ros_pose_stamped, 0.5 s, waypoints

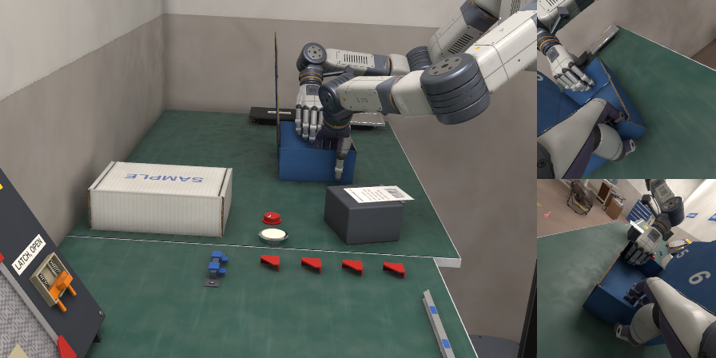R 526 -195 44, 0 11 -99, -4 99 11, 40, tips 15 23 124, 21 76 125, 4 80 125, -12 72 122, -28 72 109. L 479 31 23, 0 10 -99, 2 99 10, 9, tips 16 -31 125, 22 -53 126, 4 -56 125, -12 -56 121, -27 -52 109. Camera 615 1524 520, 2 -94 -33, -100 -3 5
right_pose: {position: {x: 0.5260, y: -0.1945, z: 0.0438}, orientation: {x: -0.020, y: 0.998, z: 0.053, w: 0.001}}
right_gripper: {position: 0.0402}
right_thumb: {thumb_x: 0.0149, thumb_y: 0.0228, thumb_z: 0.1241}
right_index: {index_x: 0.0208, index_y: 0.0757, index_z: 0.1254}
right_middle: {middle_x: 0.0036, middle_y: 0.0804, middle_z: 0.1252}
right_ring: {ring_x: -0.0123, ring_y: 0.0724, ring_z: 0.1218}
right_little: {little_x: -0.0279, little_y: 0.0721, little_z: 0.1094}
left_pose: {position: {x: 0.4791, y: 0.0308, z: 0.0233}, orientation: {x: 0.012, y: 0.999, z: 0.051, w: 0.001}}
left_gripper: {position: 0.0087}
left_thumb: {thumb_x: 0.0156, thumb_y: -0.0310, thumb_z: 0.1247}
left_index: {index_x: 0.0215, index_y: -0.0532, index_z: 0.1260}
left_middle: {middle_x: 0.0037, middle_y: -0.0562, middle_z: 0.1254}
left_ring: {ring_x: -0.0123, ring_y: -0.0565, ring_z: 0.1214}
left_little: {little_x: -0.0272, little_y: -0.0521, little_z: 0.1093}

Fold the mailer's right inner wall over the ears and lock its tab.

right_pose: {position: {x: 0.5270, y: -0.2089, z: 0.0316}, orientation: {x: -0.021, y: 0.998, z: -0.053, w: 0.001}}
right_gripper: {position: 0.0142}
right_thumb: {thumb_x: 0.0156, thumb_y: 0.0309, thumb_z: 0.1228}
right_index: {index_x: 0.0208, index_y: 0.0671, index_z: 0.1243}
right_middle: {middle_x: 0.0036, middle_y: 0.0743, middle_z: 0.1242}
right_ring: {ring_x: -0.0122, ring_y: 0.0723, ring_z: 0.1216}
right_little: {little_x: -0.0280, little_y: 0.0715, little_z: 0.1094}
left_pose: {position: {x: 0.4794, y: 0.0305, z: 0.0229}, orientation: {x: 0.012, y: 0.999, z: 0.051, w: 0.001}}
left_gripper: {position: 0.0047}
left_thumb: {thumb_x: 0.0153, thumb_y: -0.0347, thumb_z: 0.1245}
left_index: {index_x: 0.0211, index_y: -0.0507, index_z: 0.1246}
left_middle: {middle_x: 0.0037, middle_y: -0.0562, middle_z: 0.1255}
left_ring: {ring_x: -0.0123, ring_y: -0.0571, ring_z: 0.1214}
left_little: {little_x: -0.0272, little_y: -0.0529, little_z: 0.1093}
